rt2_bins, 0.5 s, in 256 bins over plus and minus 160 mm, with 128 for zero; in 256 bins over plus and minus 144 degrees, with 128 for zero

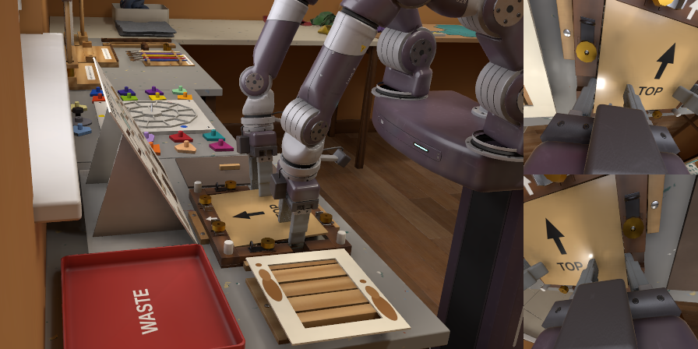R 421 -84 37, -4 24 -97, -2 -97 -24, 51. L 421 103 41, -5 -22 -97, 1 -98 22, 52. Base. Camera 804 1054 549, -30 -88 -37, -95 29 6

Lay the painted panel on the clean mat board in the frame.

0 127 129 123 127 126 128 121 127 128 120 127 126 128 118 128 128 128
